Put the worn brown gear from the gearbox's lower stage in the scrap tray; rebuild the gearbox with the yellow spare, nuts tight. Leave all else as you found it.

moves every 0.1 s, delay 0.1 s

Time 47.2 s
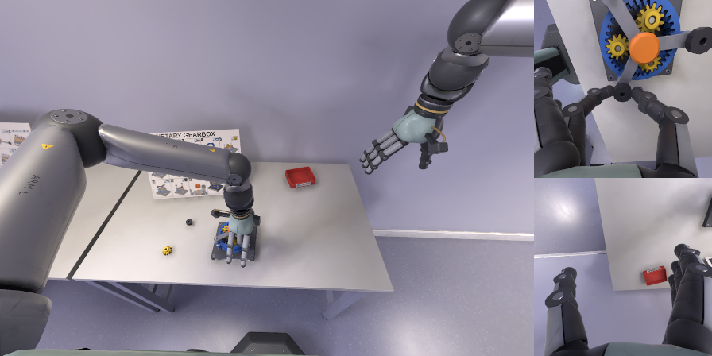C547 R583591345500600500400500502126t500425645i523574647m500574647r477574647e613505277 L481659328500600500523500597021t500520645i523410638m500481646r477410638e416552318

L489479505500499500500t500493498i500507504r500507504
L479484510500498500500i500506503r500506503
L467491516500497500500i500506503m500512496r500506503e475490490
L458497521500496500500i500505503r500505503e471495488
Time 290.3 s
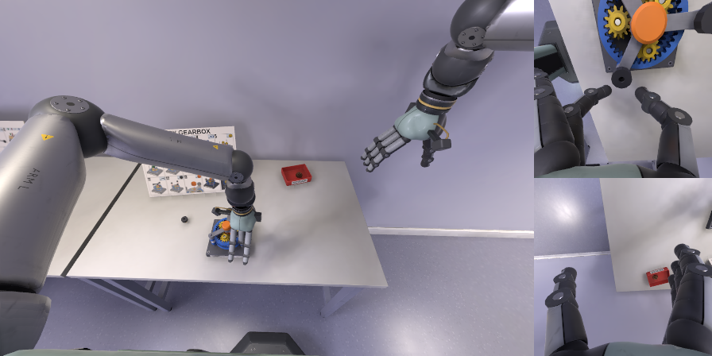C547 R583589345500600500400500502126t500425645i523574647m500574647r477574647e611504277 L482658333500600500520500598031t500525645i523402633m500477646r477405636e419548318

L472500502
L473500510m500503500
L481499493m500505499
L490499471m500502500
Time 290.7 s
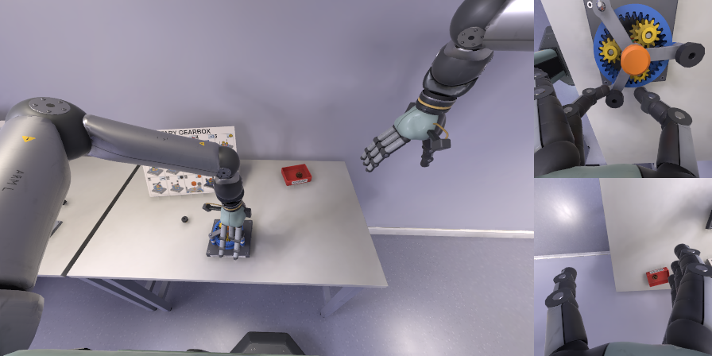C547 R583589346500600500400500502126t500425645i523574647m500574647r477574647e612504277 L472658335500600500520500598031t500524645i523402633m500476647r477405636e411547316

L507499479
L521499498e521500507
L526500497
L526500488t500499500
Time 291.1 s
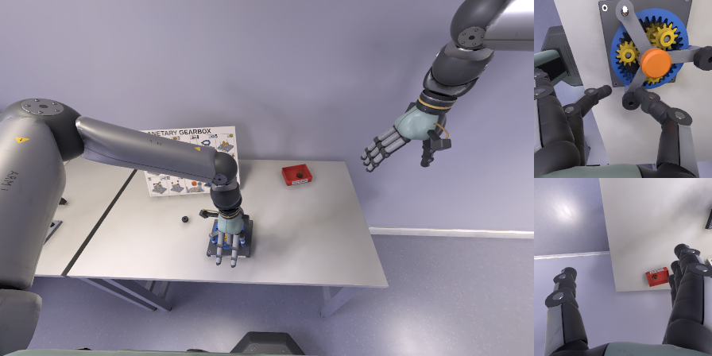C547 R583588345500600500400500502126t500425645i523574647m500574647r477574647e612504277 L476658329500600500519500598032t500526645i523402633m500477647r477405636e416547317

L518499504
L509499525t500496500
L493499518t500498500
L478500499t500499500
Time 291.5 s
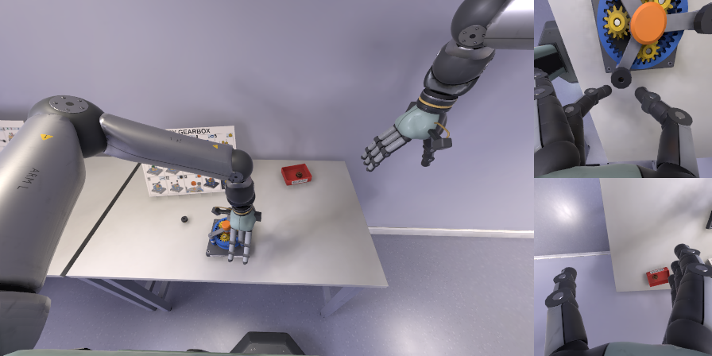C547 R583588345500600500400500502126t500425645i523574647m500574647r477574647e611504277 L482658333500600500520500598030t500525645i523402633m500477647r477405636e419548318

L472500502
L472500510
L480499493m500505499e486496495
L490499471m500503499
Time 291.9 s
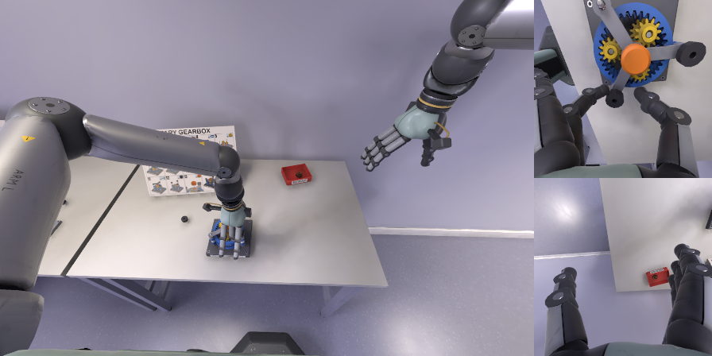C547 R583588346500600500400500502126t500425645i523574647m500574647r477574647e612504277 L472658335500600500520500598031t500524645i523402633m500476647r477405636e411547316

L507499479m500501500
L521500498
L526499497
L526499488
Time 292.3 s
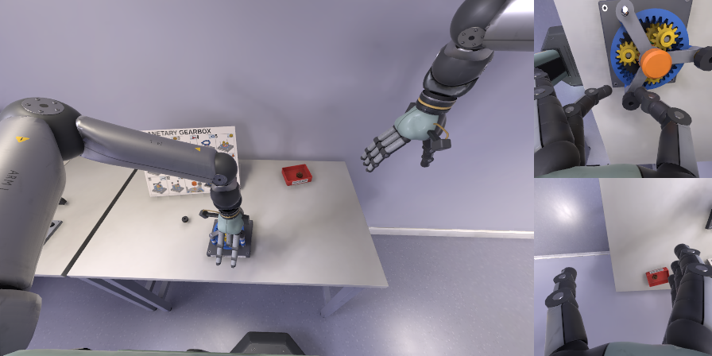C547 R583589345500600500400500502126t500425645i523574647m500574647r477574647e612504277 L476659329500600500519500598031t500526646i523402633m500477647r477405636e416548317

L519500504
L509500525t500496499
L493499517
L478499500t500499500
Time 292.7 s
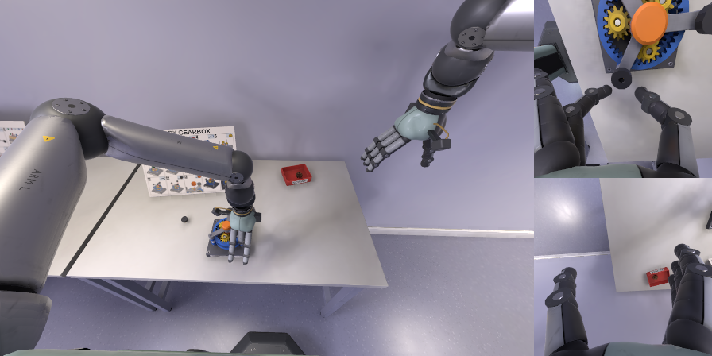C547 R583589345500600500400500502126t500425645i523574647m500574647r477574647e611504277 L482659333500600500520500598030t500525645i523402633m500477647r477405636e419549319

L472499502e479495494
L472499510m500502499e485495495
L480500493m500504499
L490500471m500503499
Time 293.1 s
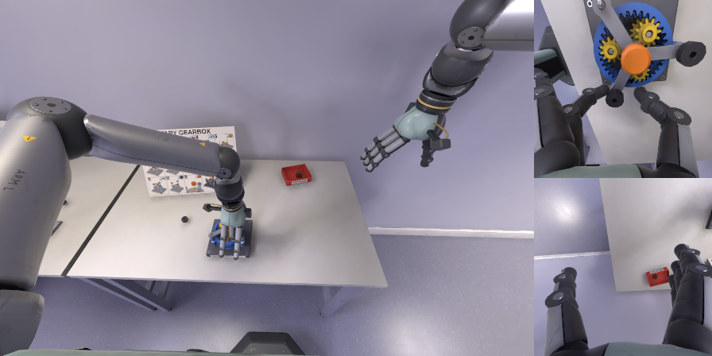C547 R583589346500600500400500502126t500425645i523574647m500574647r477574647e612504277 L472659335500600500520500598031t500524645i523402633m500476647r477405636e411547316

L506500479m500501500
L521499498
L526499496t500501500
L526499484
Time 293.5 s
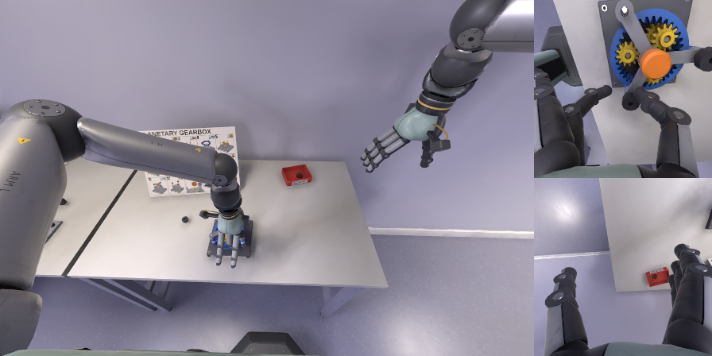C547 R583589345500600500400500502126t500425645i523574647m500574647r477574647e612504277 L477659328500600500519500598033t500528646i523402633m500477647r477405636e416548317

L515500484t500497499
Lt500495499
hold
Lt500499500
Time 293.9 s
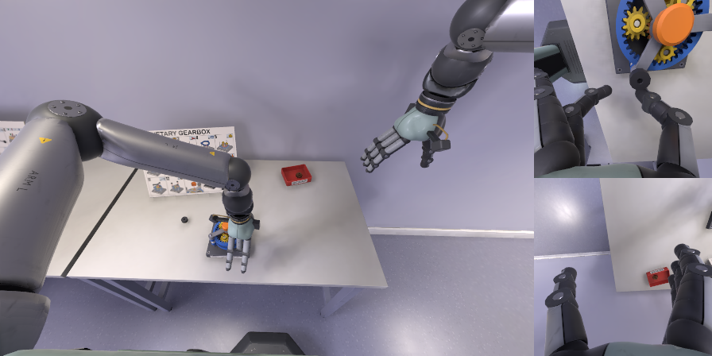C547 R583589345500600500400500502126t500425645i523574647m500574647r477574647e612504277 L481659324500600500520500598030t500525645i523402633m500477647r477405636e417549318

hold
hold
L503499519
L505499535e514497503
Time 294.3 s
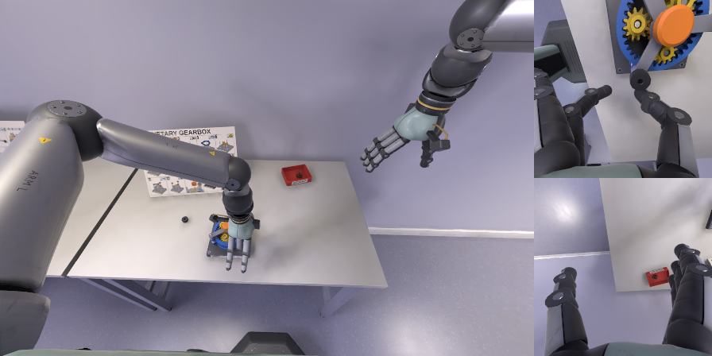C547 R583589346500600500400500502126t500425645i523574647m500574647r477574647e612504277 L481659325500600500520500598030t500525645i523402633m500477647r477405636e419549318

L493499521
L479499499
L471499501
L469499509m500502499
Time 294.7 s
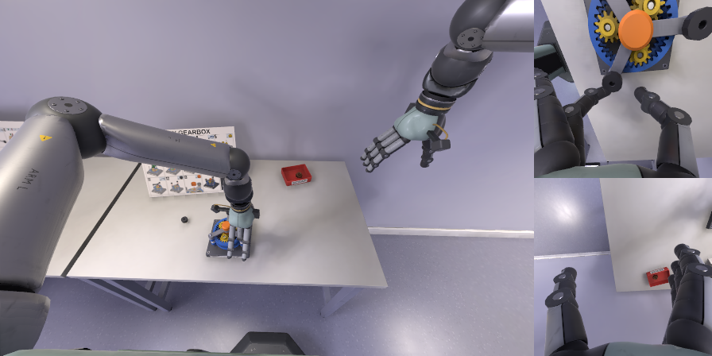C547 R582590345500600500400500502126t500425645i523574647m500574647r477574647e611504277 L477659332500600499520501598034t500525645i523402633m500473648r477405636e414548317

L477499493m500506499
L488500472m500505499
L507500480m500501500
L522499498
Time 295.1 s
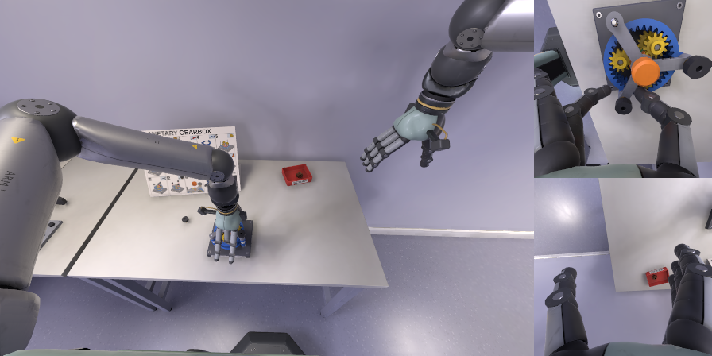C547 R583589345500600500400500502126t500425645i523574647m500574647r477574647e613504276 L471659328500600500520500598030t500525645i523402633m500477647r477405636e411548315

L526499496
L524500488
L517500504t500497499
L508499526e516498504
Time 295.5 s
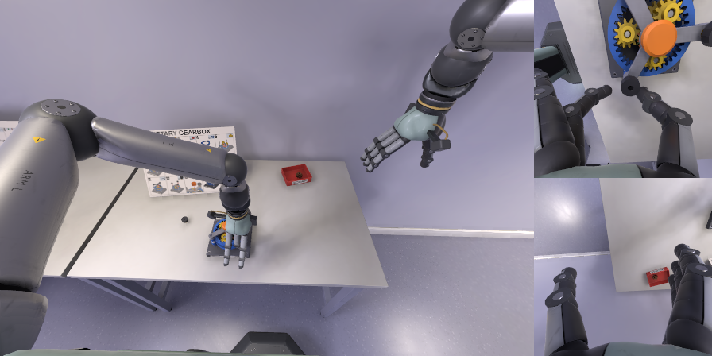C547 R583589345500600500400500502126t500425645i523574647m500574647r477574647e611504276 L481659326500600500520500598031t500526646i523402633m500477647r477405636e418549318

L492498518
L478499500t500499500
L471500501t500501500
L467500509t500501500
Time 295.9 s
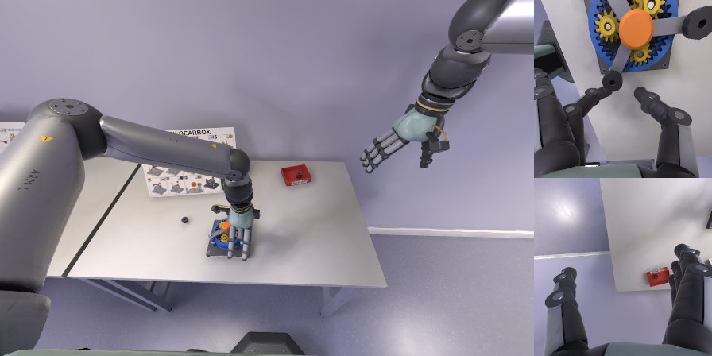C547 R582590345500600500400500502126t500425645i523574647m500574647r477574647e611504277 L478659332501600499520500598031t500524645i523402633m500476647r477405636e414548317

L471501495
L487500472501500501500m500506499
L507500480503500504500m500502499
L523499502504501506500t500499500
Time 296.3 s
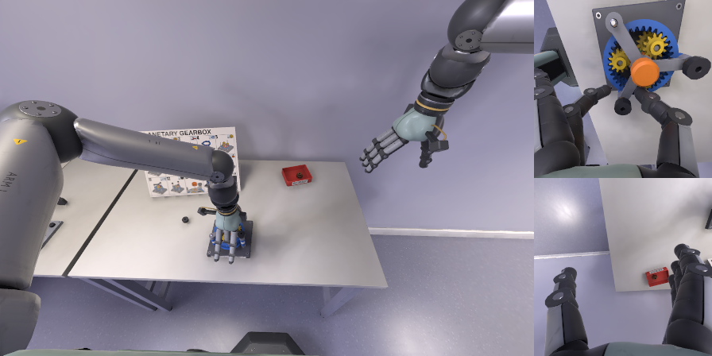C547 R583590345500600500400500502126t500425645i523574647m500574647r477574647e613504277 L471660328499600501519499598031t500525645i523402633m500477647r477405636e413548316

L521499508503500505500
hold
L499499500500500501500
hold
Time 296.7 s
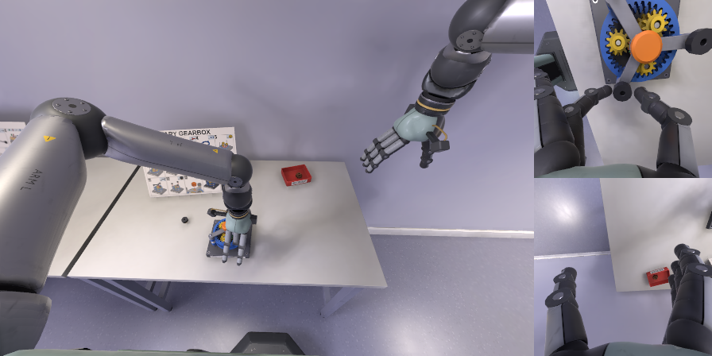C547 R582590345500600500400500502126t500425645i523574647m500574647r477574647e611504277 L476660330493600504520497598029t500524645i523402633m500477646r477405636e419548318

hold
hold
hold
L502499499
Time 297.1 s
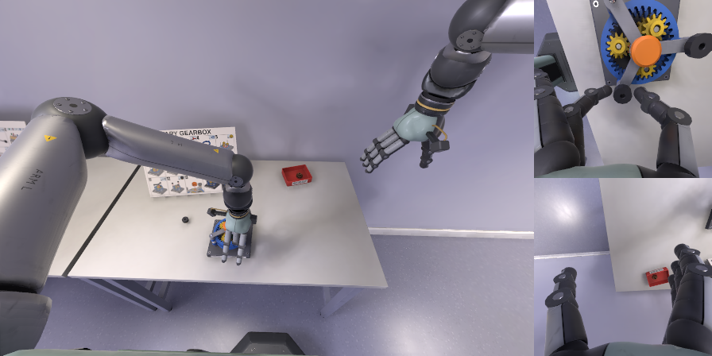C547 R583590345500600500400500502126t500425645i523574647m500574647r477574647e612504277 L477660331493600504520497598029t500524645i523402633m500477646r477405636e421548319

hold
hold
hold
Lt500498500m500501500r500492493
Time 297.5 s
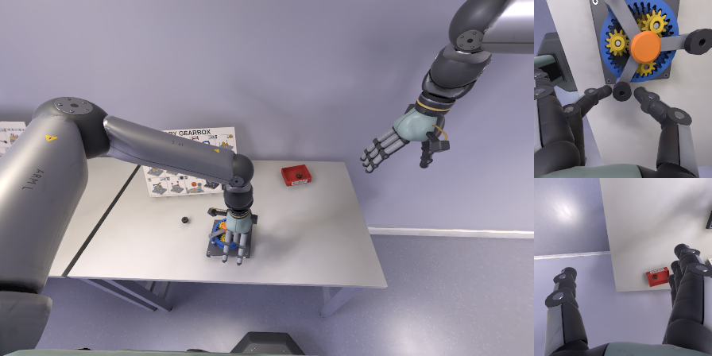C547 R583590345500600500400500502126t500425645i523574647m500574647r477574647e612504277 L477659331493600504520497598029t500524645i523402633m500477646r477405636e420548319

Lt500495500m500504500
hold
Lt500495500m500504500
Lt500495500m500501500
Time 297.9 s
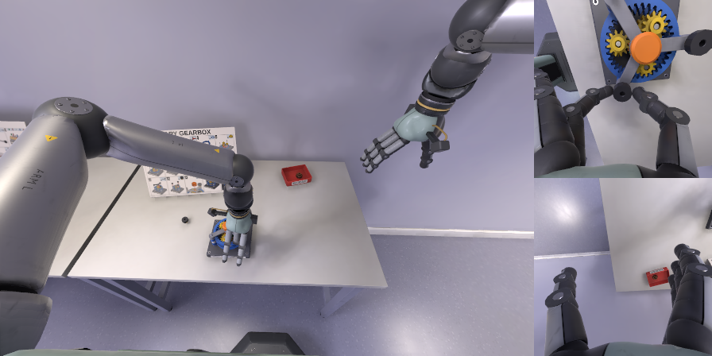C547 R583590345500600500400500502126t500425645i523574647m500574647r477574647e612504277 L477659331493600504520497598023t500521645i523402633m500480646r477401633e420548319

Lt500499500
Lt500491497i500497497m500515495r500498498
Lt500482492i500499500m500529487r500501501
L499499498500504500500t500475487i500503502m500537479r500504503
L499499499499521500500i500505504m500536480r500506504e505493500
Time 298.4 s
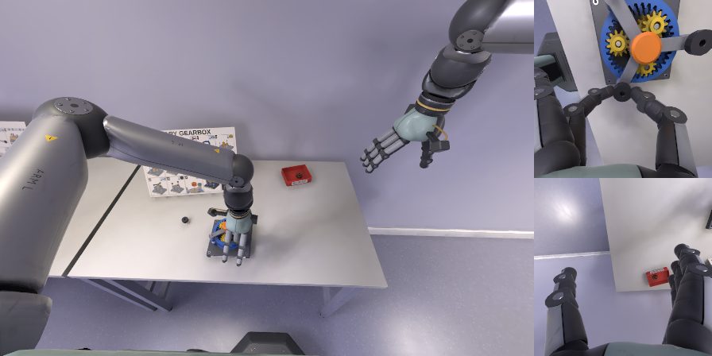C547 R583590345500600500400500502126t500425645i523574647m500574647r477574647e612504277 L477660330493600504522498597018t500518645i523403634m500483646r477403634e420548319

L500499499497540501500t500475488i500506505m500536480r500506505
L500498499497549502500i500507505r500507504
L499498499497550502500i500505503r500507504
L499498499498538502500i500503502r500507504
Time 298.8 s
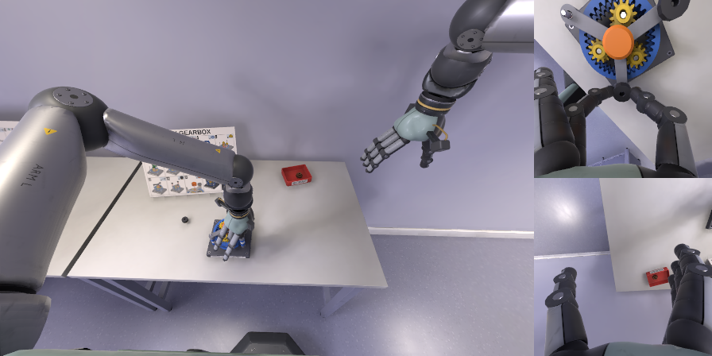C547 R583590345500600500400500502126t500425645i523574647m500574647r477574647e612504277 L477659330493600504576502565018t500517644i523411640m500482646r477412640e423543319

L499499499498525501500i500504502r500507504
L499499499501490499500i500505503r500507504
hold
Li500504502r500504502
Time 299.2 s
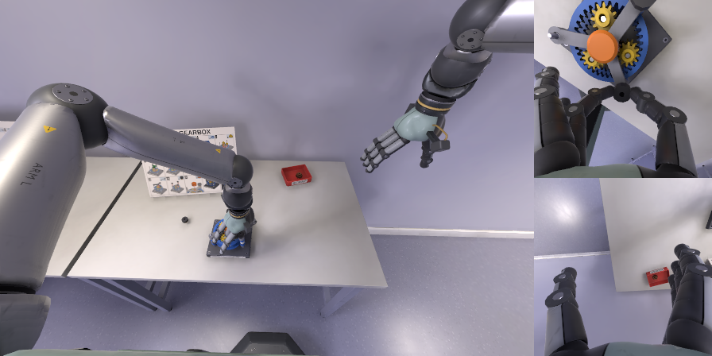C547 R583590345500600500400500502126t500425645i523574647m500574647r477574647e612504277 L477659331494600504578502562017t500517644i523415642m500482646r477419644e422544319

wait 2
Lt500486495m500522491
Lt500499500i500499499m500502500r500499500
Lt500501500m500499500
hold
Lt500501499i500499500m500500499
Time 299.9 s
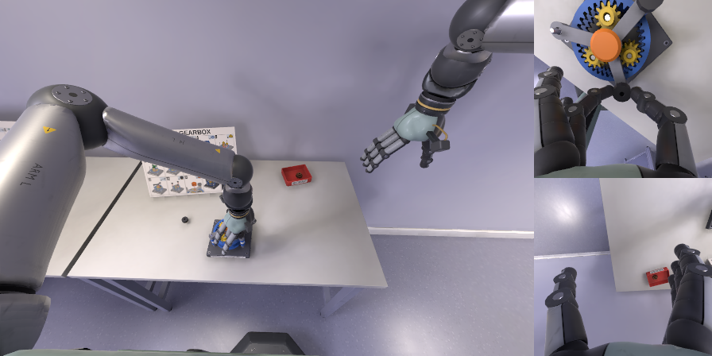C547 R583590345500600500400500502126t500425645i523574647m500574647r477574647e612504277 L477659331494600505578502562022t500520644i523416642m500480646r477420645e423543319

hold
Lt500504500m500497500
Lt500507500i500491494m500495500r500490494
Li500488492m500495500r500488493
Lt500504500i500487491m500498500r500488492
L499494499i500489491r500489492
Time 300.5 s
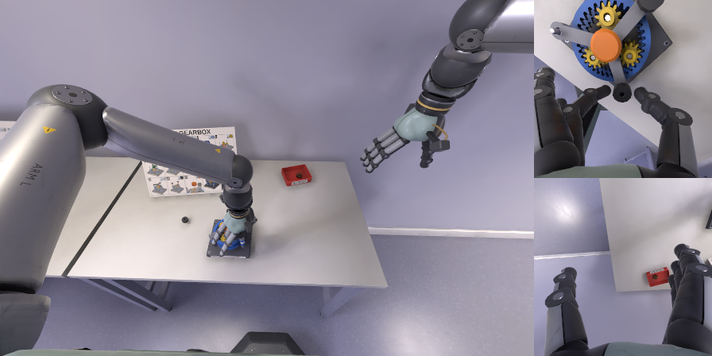C547 R583590345500600500400500502126t500425645i523574647m500574647r477574647e612504277 L477659331494600505578502562033t500526644i523406636m500475646r477409639e423544319

L499484499i500492494r500491493
L494478501500499500500r500491493
L485479505499497500500i500497498r500494495
L474486510499494499500
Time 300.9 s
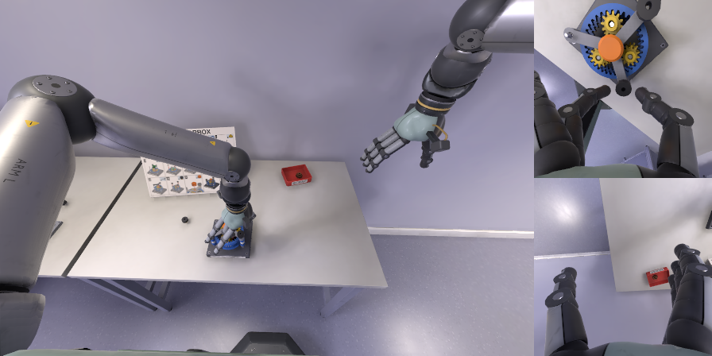C547 R583590345500600500400500502126t500425645i523574647m500574647r477574647e612504277 L474652332493600504577503564033t500526644i523398630m500476646r477399631e418539317

L462493516499491499500e471495490
L453498520499488499500r500499499e468497488
L450499522500487498500
L449501522500487498500
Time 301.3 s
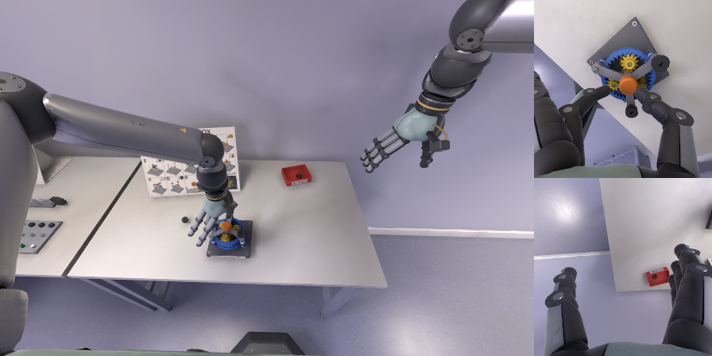C547 R583590345500600500400500502126t500425645i523574647m500574647r477574647e612504277 L456650340495600502566502576033t500526644i523398629m500476646r477398629e404537311

L449504521499488498500e468515486
L449509521499488499500e471519487
L452517520500488499500e479518490
L453524519500488499500
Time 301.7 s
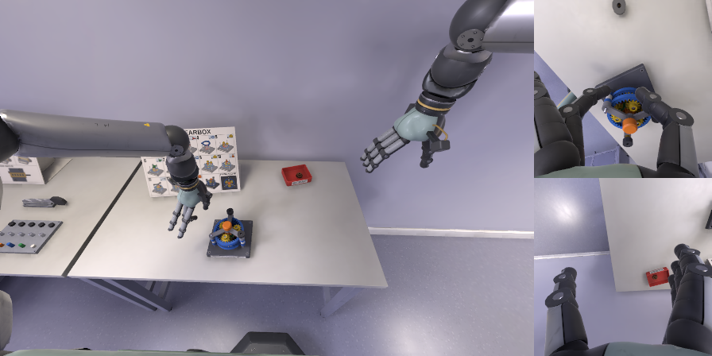C547 R583590345500600500400500502126t500425645i523574647m500574647r477574647e612504277 L434655350497600500551501586033t500526644i523398629m500476646r477398629e391544305

L456528519500489499500e488526495
L460526517501490499500e491525496
L466522513501491499500e498520498
L475517510501493499500
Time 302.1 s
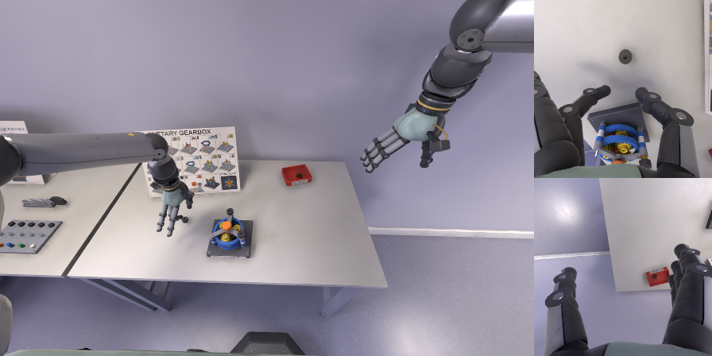C547 R583590345500600500400500502126t500425645i523574647m500574647r477574647e613504277 L417666358500600499537501593033t500526644i523398630m500476646r477398629e387553303

L486516505
L494512502
L498505500
hold
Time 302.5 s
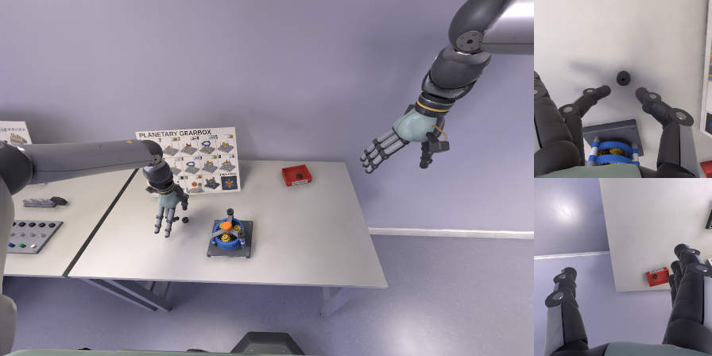C547 R583590345500600500400500502126t500425645i523574647m500574647r477574647e612504277 L413672360500600500534500594033t500526644i523398630m500476646r477398629e388557303

L501499499500499500500
hold
hold
L501506498
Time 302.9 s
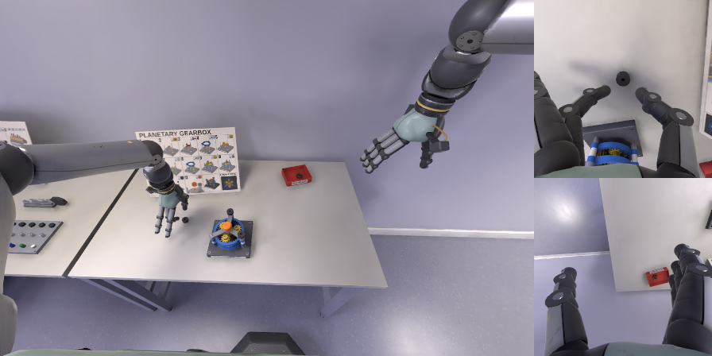C547 R583590345500600500400500502126t500425645i523574647m500574647r477574647e612504277 L413672360500600499533500594033t500526644i523398630m500476646r477398629e388557304

L501513498
L501520499
L501522499
L501519499
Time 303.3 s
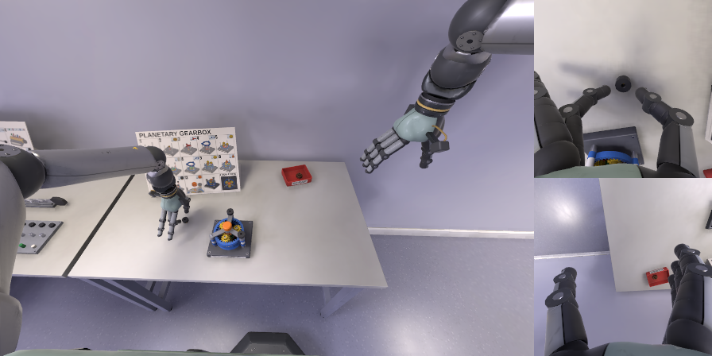C547 R583590345500600500400500502126t500425645i523574647m500574647r477574647e612504277 L413680360500600499533501594033t500526644i523398630m500476646r477398629e390562305

L500513499
hold
L500501498
hold
